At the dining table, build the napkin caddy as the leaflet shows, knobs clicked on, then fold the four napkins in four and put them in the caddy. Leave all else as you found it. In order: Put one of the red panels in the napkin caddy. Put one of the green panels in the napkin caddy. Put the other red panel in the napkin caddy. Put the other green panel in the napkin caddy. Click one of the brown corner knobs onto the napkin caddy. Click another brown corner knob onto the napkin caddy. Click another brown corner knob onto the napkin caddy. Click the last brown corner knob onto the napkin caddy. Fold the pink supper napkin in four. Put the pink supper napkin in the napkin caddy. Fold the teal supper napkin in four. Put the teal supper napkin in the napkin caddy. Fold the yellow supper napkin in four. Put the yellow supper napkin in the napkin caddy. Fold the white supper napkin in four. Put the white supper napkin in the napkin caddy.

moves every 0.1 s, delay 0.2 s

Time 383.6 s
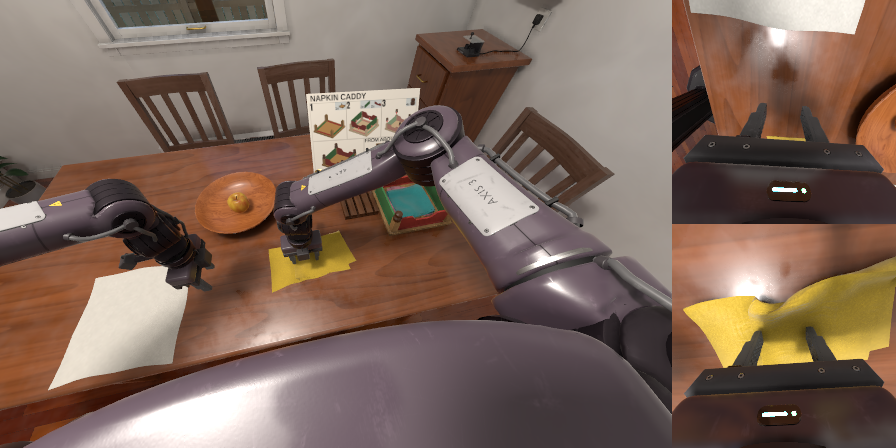C556 R478667328499600500598501520068e539554321 L419643304500600499480501598049e377540253 E488556

hold
R501501498500500500509
hold
R501502499
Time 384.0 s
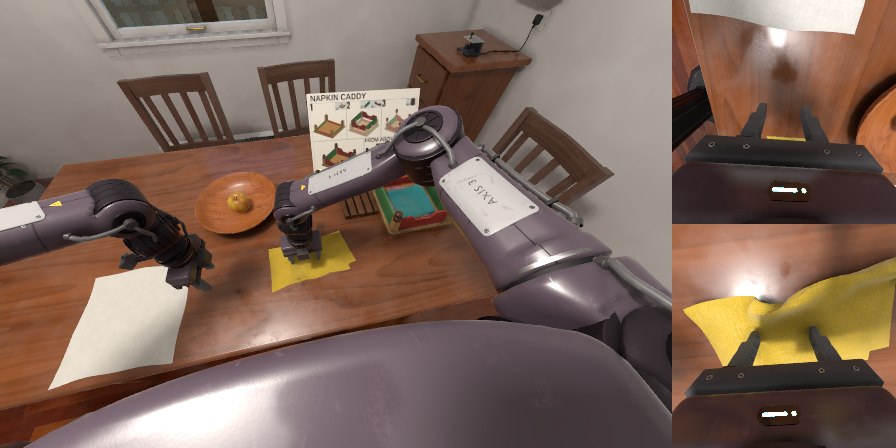C556 R478667328499600500598501520080e539554321 L419643304500600499480501598049e377540253 E488556

hold
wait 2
R501499499 L503500501500500500504
R501495499 L507500504500500500511
R501489499 L513500508
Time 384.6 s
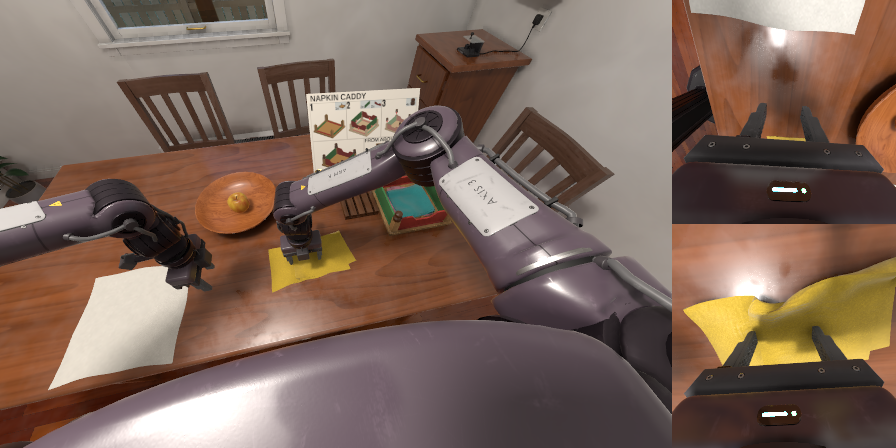C556 R478667328499600500598501520080e538554321 L419643304500600499480501598049e377540253 E488556

R502483499500500500503 L518501511501500500520
R504481500500500500503 L522502512
R505483500500501500500 L523503512
R506488500500507500500 L519503511
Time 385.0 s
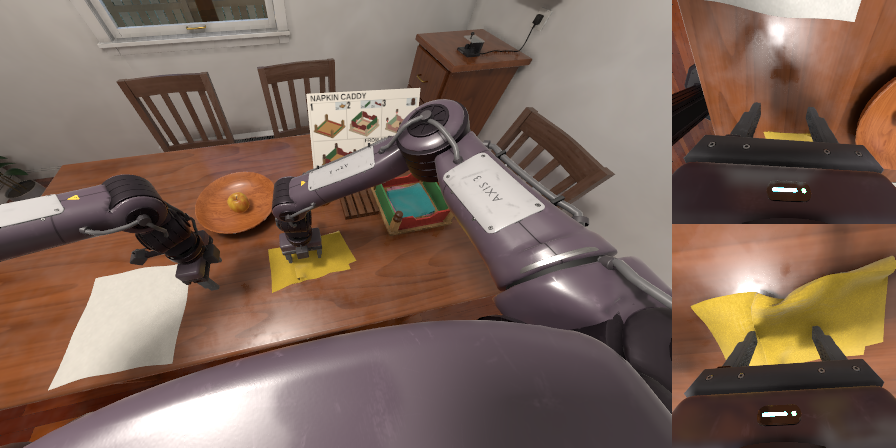C556 R478662328500600500598500520080e541550321 L425643307500600500480500598069e381540260 E488556

R507493500500512500500 L515503507500500500504
R507496501500515500500 L512503505
R508497501500517500500 L511503504
R509498501500517500500 L511504504
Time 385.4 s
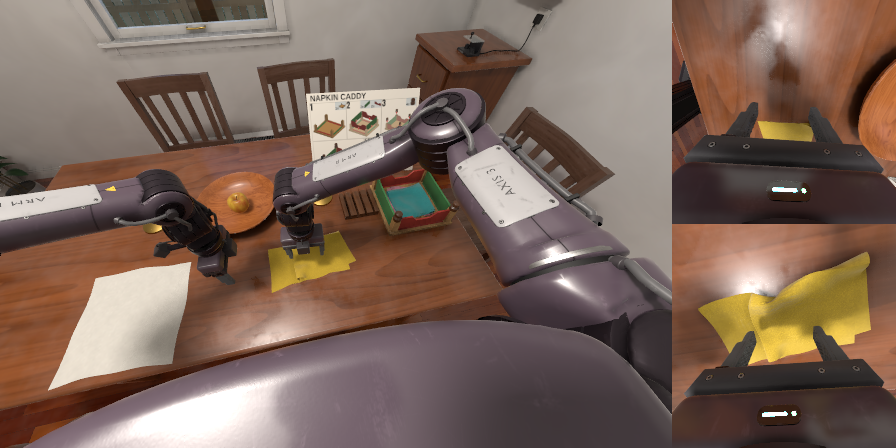C556 R480657328499600500600501507083e544549322 L433645312500600500480500598073e385541267 E488556

R510499501500517500500 L511504505500500500504e510500513
R510500502500517500500 L511504505
R510500502500517500503 L512504504
R509499501500516500500 L511504504
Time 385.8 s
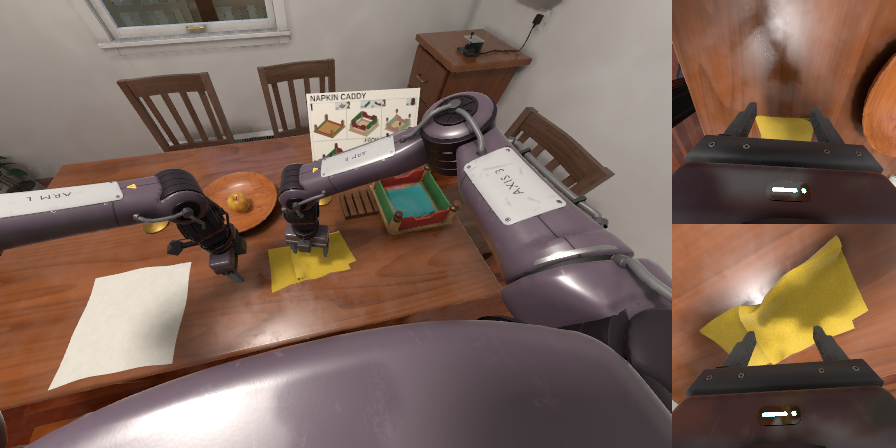C556 R484657329500600500598500481083e549551323 L437647314500600500480500598077e389542272 E488556

R510499501500516500500 L511504504500500501503
R510500501500517500500e506502501 L511504504
R510500502500517500503 L511504504
R510499502500517500500 L511504504
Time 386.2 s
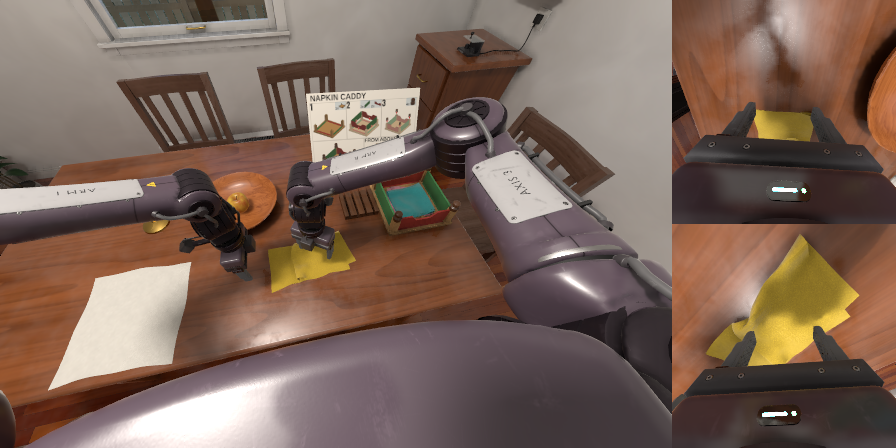C556 R488657330500600500590500456086e553552323 L442649316500600499480501598080e393543277 E488556

R510499501500517500500 L511504504501500500504
R510499502500516500500 L511504504
R510500502500516500500 L511504504
R510500501500517500500 L511504504
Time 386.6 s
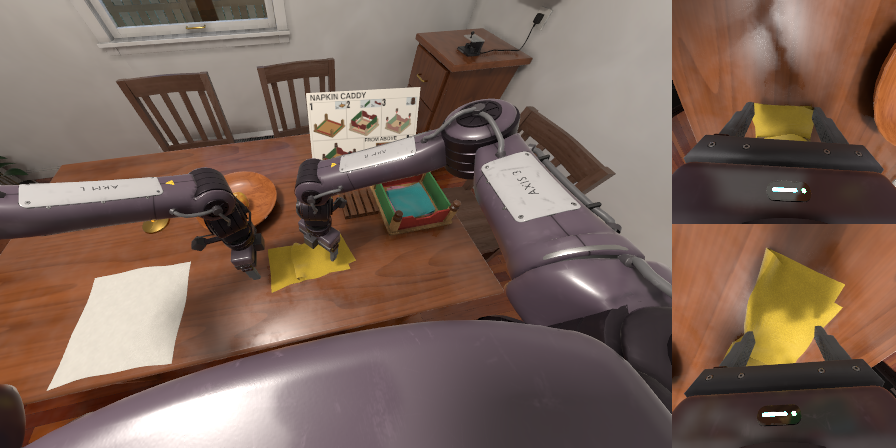C556 R492656331500600500575500434087e558553323 L446651318500600500480500598084e396545280 E488556

R510499501500517500503 L511504504500500500503
R509499502500517500500 L511504504
R509500501500517500500 L511505504
R508501501500516500500 L510505504e512502509
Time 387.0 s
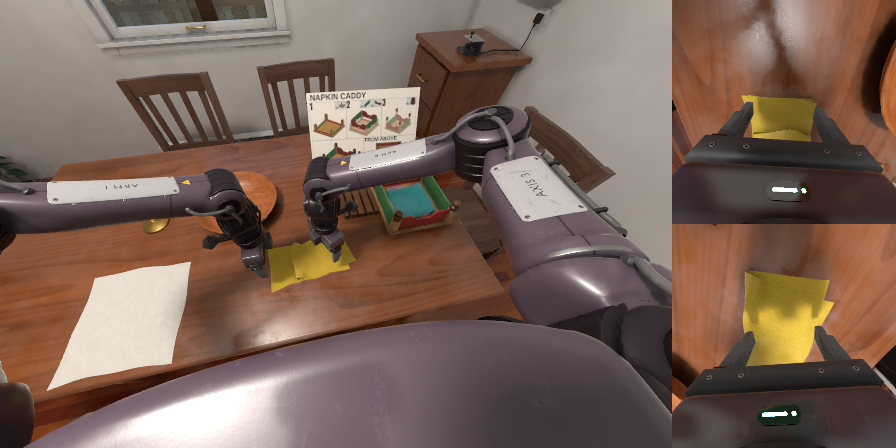C556 R496656332500600500556500417087e562555322 L451653321500600500480500598087e400547284 E488556

R508502501500516500500 L509506503500500500503
R507504501500513500500 L507507503
R506507500500510500500 L507510501
R505510500 L505512501
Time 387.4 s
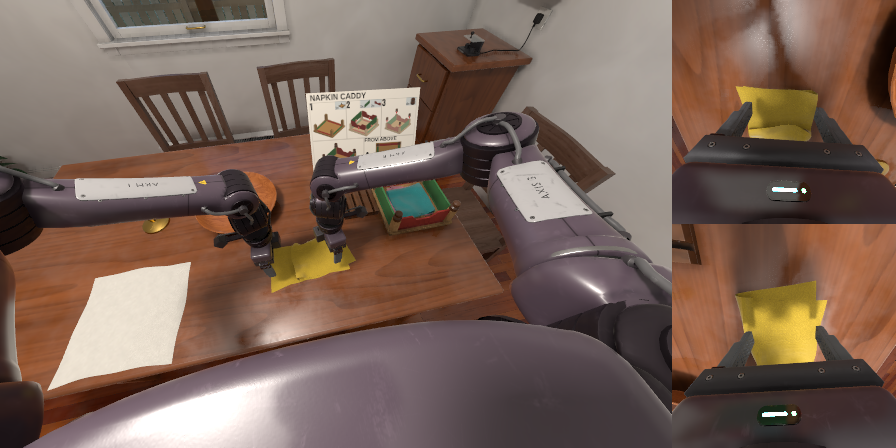C556 R499657333500600500533500406090e565557322 L455656323500600500480500598090e404548287 E488556

R504512500 L503514500
R503513500500500500500 L502513500
R501513499e494505500 L501512500
R500510499 L500509499
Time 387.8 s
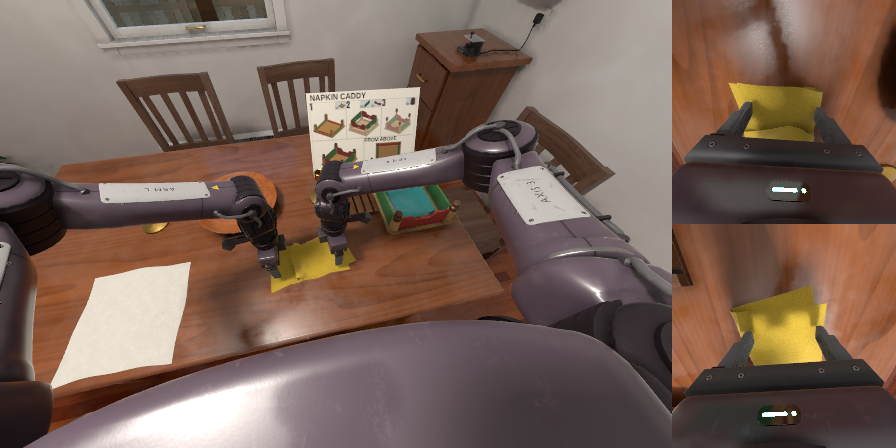C556 R501662334500600500527500404090e566560321 L457662323500600500480500598090e406552288 E488556

R500505500 L500506499
R501502499
hold
hold
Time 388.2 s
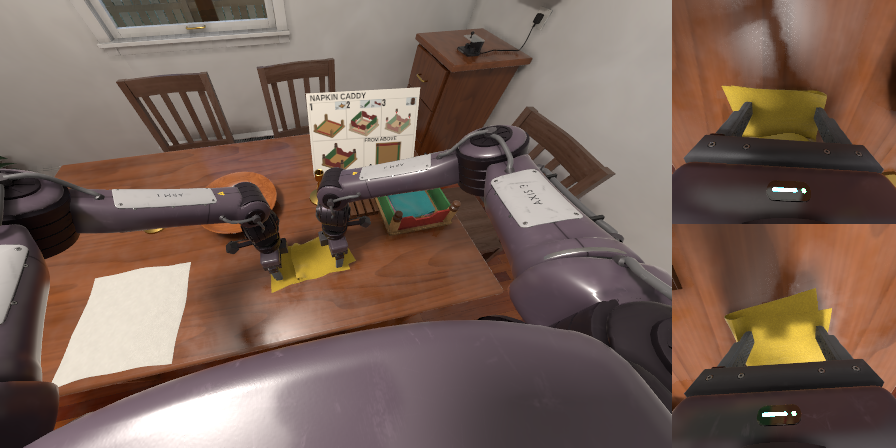C556 R501666334500600500527500404090e565561321 L457666323500600500480500598090e407554289 E488556

hold
hold
hold
R499499499
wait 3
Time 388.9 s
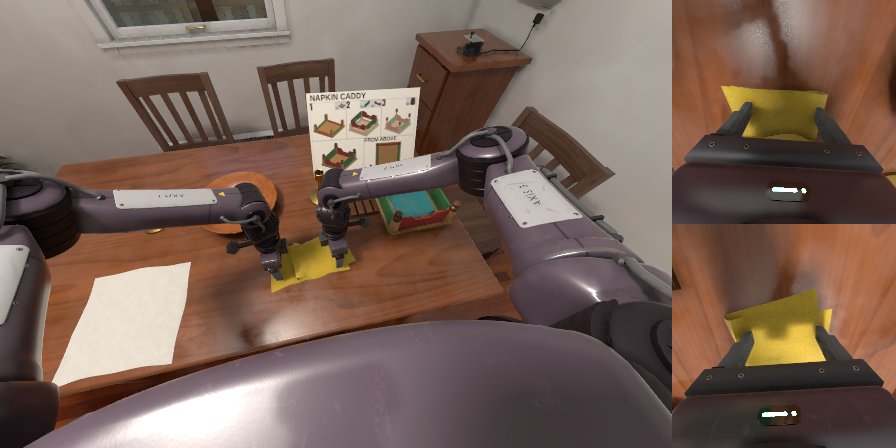C556 R501666334500600500527500404090e565561321 L457666323500600500480500598090e407554288 E488556

R500500499 L500500499
R500501499 L500501499
R500501499 L500502499
R500501499 L500502499
L500502500
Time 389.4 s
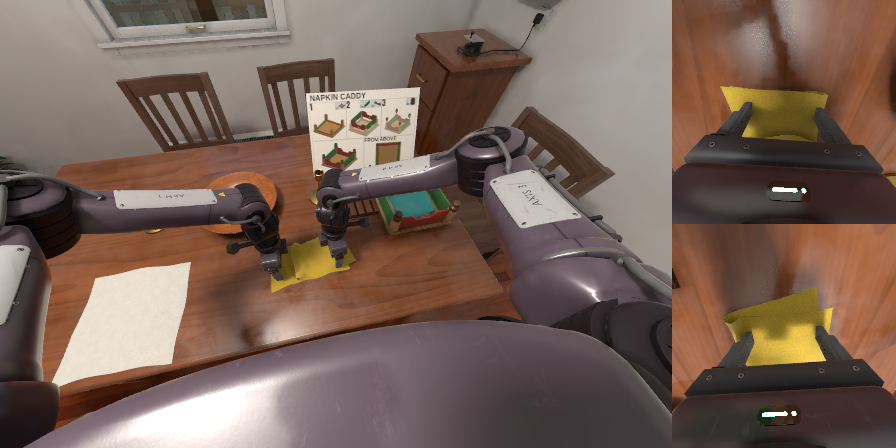C556 R501667334500600500527500404090e565562321 L457666324500600500480500598090e407555289 E488556

R501501499 L500502500
L500503499
L500502499
R500502499
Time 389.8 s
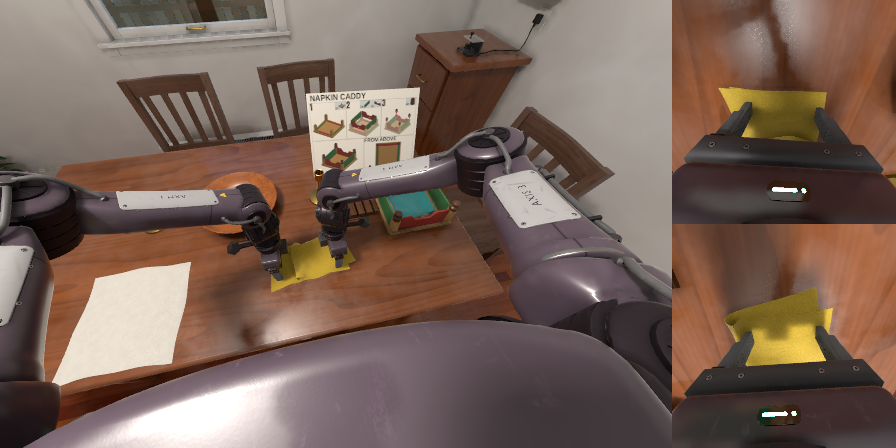C556 R501667334500600500527500404090e565562322 L457667324500600500480500598090e407555289 E488556

hold
hold
R501501499
R502501499
R505501499500501500500
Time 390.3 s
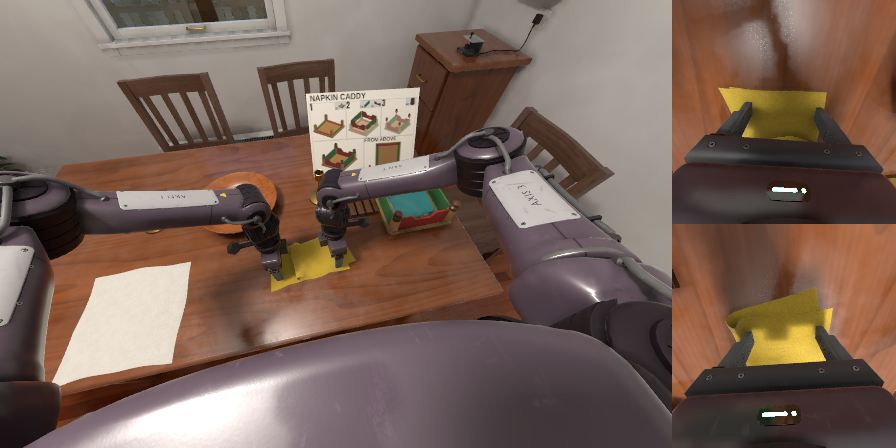C556 R501667334500600500527500404090e564562322 L457667324500600500480500598090e407555289 E488556

R507501499
R508501499500501499500
R509501500500501499500
R509502500500502500500 L500501499
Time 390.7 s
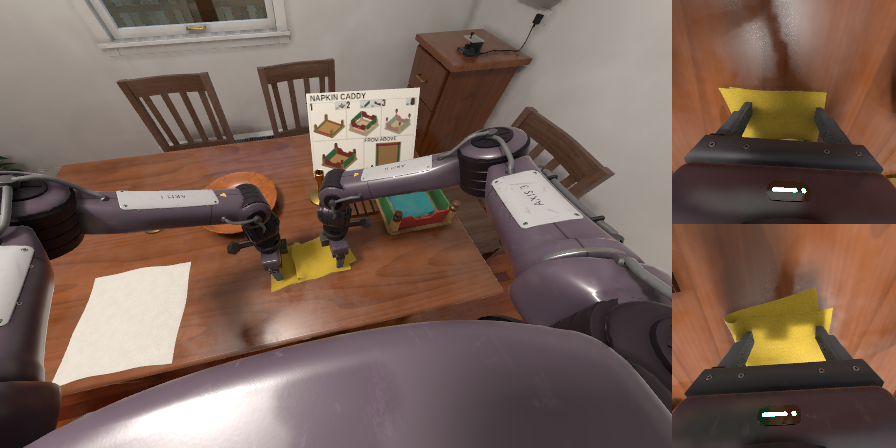C556 R502667334500600500526500403090e566562322 L457667324500600500480500598090e407555289 E488556

R509502499
R509502499 L500502499
R509502499500501499500
R510502499
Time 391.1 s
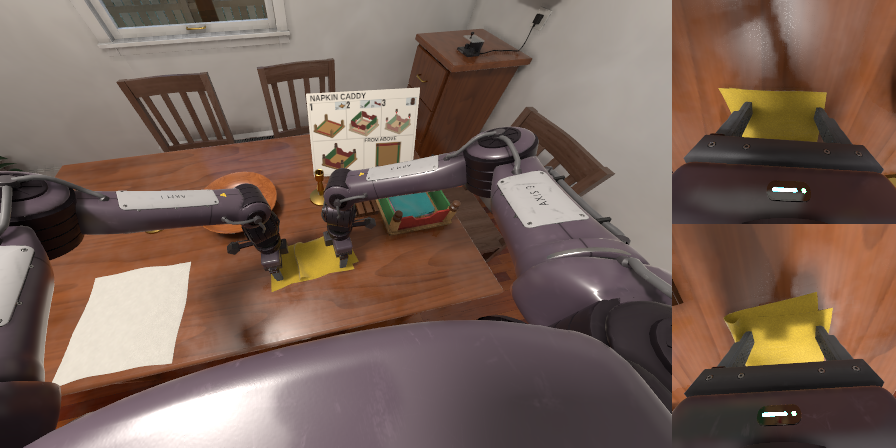C556 R505667334500600500524500403090e569562321 L457667324500600500480500598090e407555289 E488556

R510502499500501500500
R510502499500501500500
R508502499500501499500
hold
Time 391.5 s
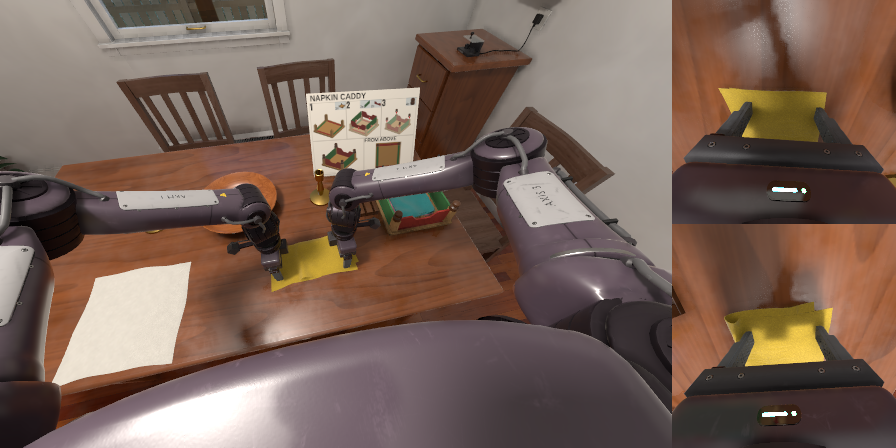C556 R509667334499600500523500403090e572561321 L457667324500600500480500598090e407555289 E488556

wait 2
R502502500 L500502500
R502502502
R502502504 L499502501
R501502505 L499502502
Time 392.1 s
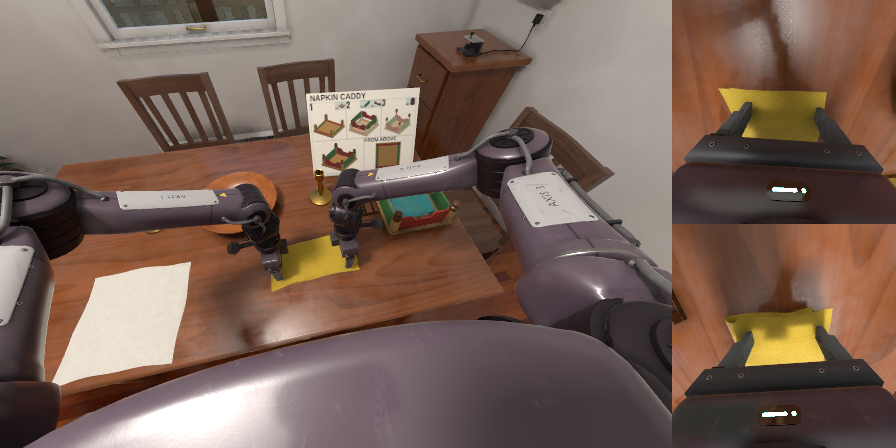C556 R509667334500600500522500403090e572561321 L457667324500600500480500598090e407555289 E488556

R500502505 L499502502
R500502505 L499502502
R500502505 L499502502
R500502505 L499502502
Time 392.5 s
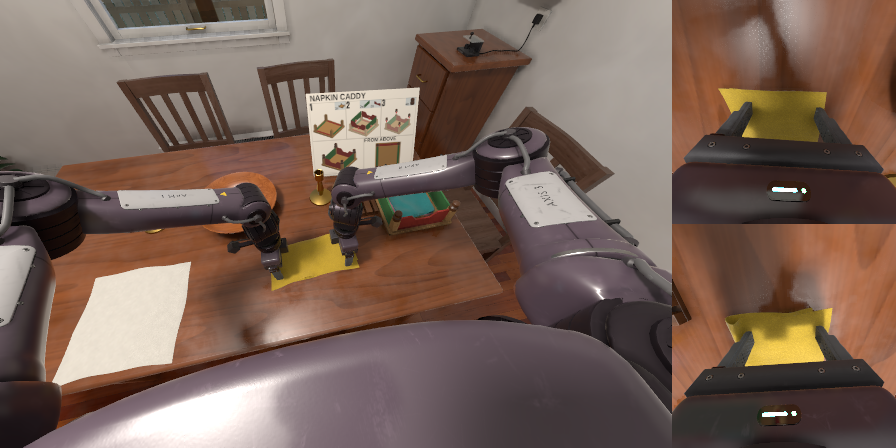C556 R509667336500600500522500403090e571561321 L457667325500600500480500598090e407555290 E488556

R501502504
L499502500
hold
hold
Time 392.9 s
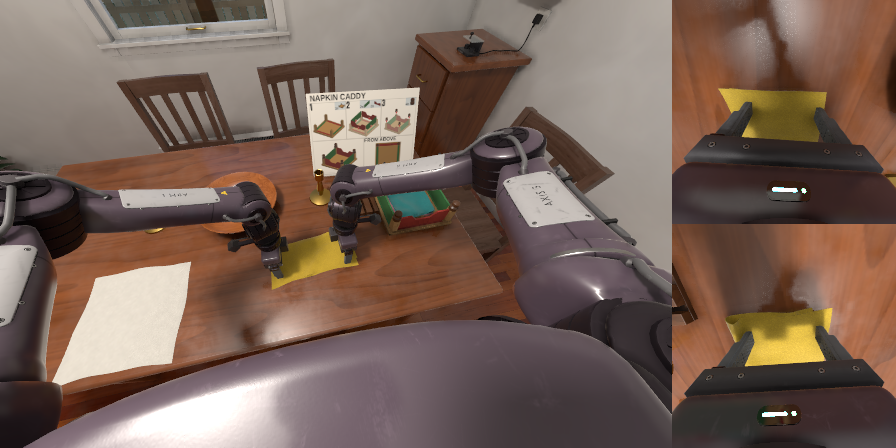C556 R509667338500600500522500403090e571561321 L457667326500600500480500598090e408555290 E488556

hold
R501499500500499500500 L499499499
R501494500500498500500 L499494499
R501487500500496500500 L499487500
R500480499500493500500 L499480499
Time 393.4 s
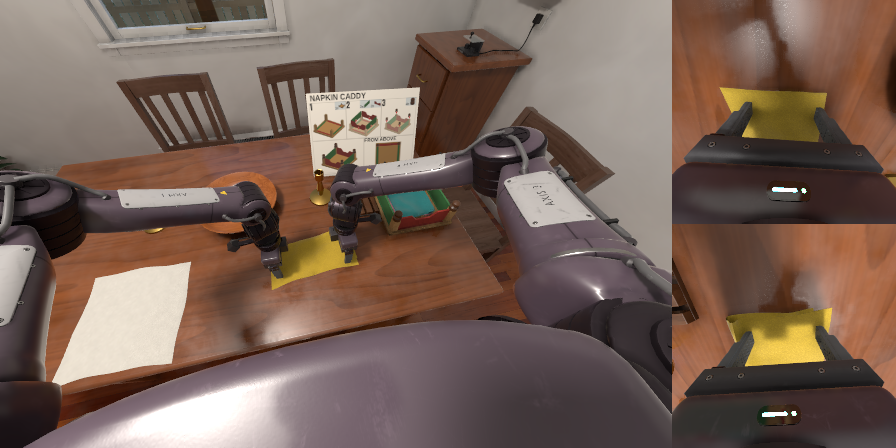C556 R509666338500600500524500403090e571561320 L456666325500600500480500598090e407554289 E488556

R497478499500490500500 L498477496
R494481500500489500497 L495478495500500500496
R492488501500487500500 L491484494
R492493502500484500500 L490489493500500500492
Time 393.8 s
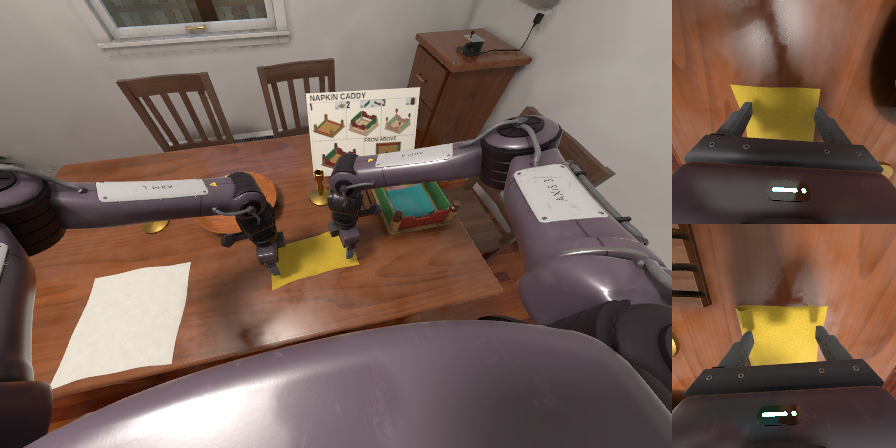C556 R508658338500600500537500407090e572556321 L455657325500600500480500598090e404550287 E488556

R492497502500483500500 L488493492
R492498502500484500496 L486494491500500500489e488492491
R491499502500484500500 L485494490
R490500502500483500497 L485494490
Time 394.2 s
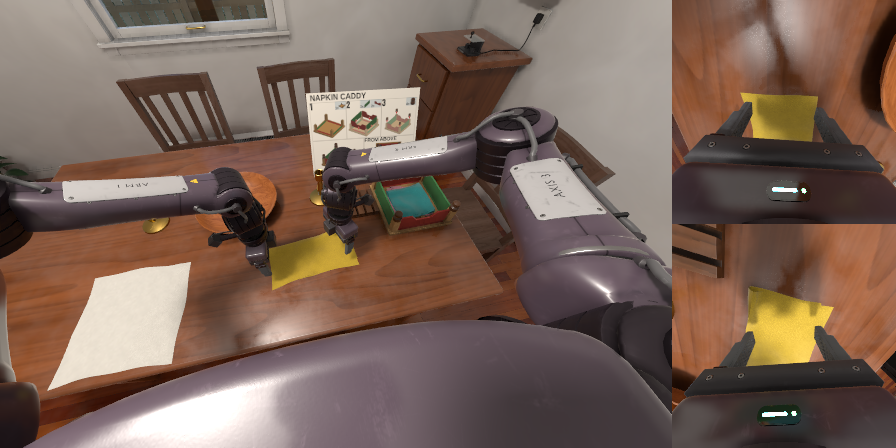C556 R504656339500600499559500419083e568554322 L450654321500600500480500598090e399547283 E488556

R489501502500483500500 L485495490500500500487
R489500503501483500500e483495502 L486495490500500500493
R489500503501484500500 L486495490
R490500502500484500495 L485494491500500500496
